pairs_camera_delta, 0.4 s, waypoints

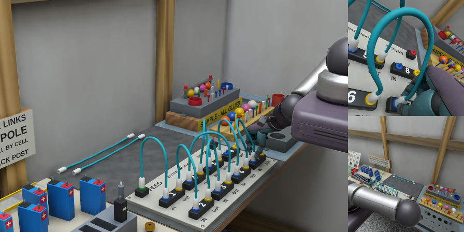R 269 125 1552, -7 92 39, -59 -35 73, 3, tips 15 35 125, 15 61 126, 6 45 62, -10 43 56, -22 41 51. Base. Camera 714, 3 -94 -35

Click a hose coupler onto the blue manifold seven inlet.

position x=+4 y=-9 z=+1 rotation rx=+0.7 ry=+0.2 rz=-2.7 grip=-3 thumb thumb_x=+0 thumb_y=+1 thumb_z=-1 index index_x=+1 index_y=-4 index_z=-1 middle middle_x=+0 middle_y=-1 middle_z=+4 ring ring_x=+0 ring_y=-2 ring_z=+3 little little_x=+0 little_y=+0 little_z=+2 | base forward=+0 left=+0 turn_left=+0.0
